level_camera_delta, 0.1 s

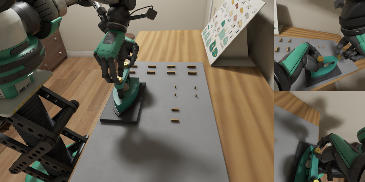R -87 298 476, 0 100 -1, -47 -1 -88, 16, tips 14 31 124, 24 62 125, 6 62 125, -10 43 56, -22 42 51. L -68 312 578, -15 57 -81, -98 1 19, 9, tips 17 -30 124, 16 -62 124, 7 -45 63, -10 -43 56, -22 -42 51. Base. Camera 442, -5 60 80, 100 9 0

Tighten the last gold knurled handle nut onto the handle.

R501500501500507500485t502512496i499494498m500495498r500500500l501499501 L500507501501500502491t501483494i502515494m500500501r500500500l501500501 B500500500
